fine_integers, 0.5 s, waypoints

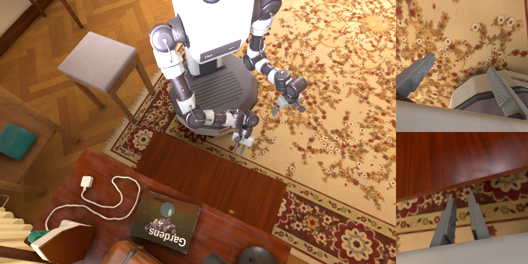R 448 -40 158, 50 -50 -71, -71 -71 1, 22. L 329 285 239, 0 0 -100, 0 -100 0, 104. Camera 760 -256 1365, -40 5 -91, 35 93 -10
44759,-4006,15784,24541,-10126,10134,2200,32869,28452,23924,-31411,2,33,10400

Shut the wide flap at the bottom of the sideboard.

44491,-2894,14803,24627,-10114,10095,2200,32868,28444,23922,-31407,1,15,10400
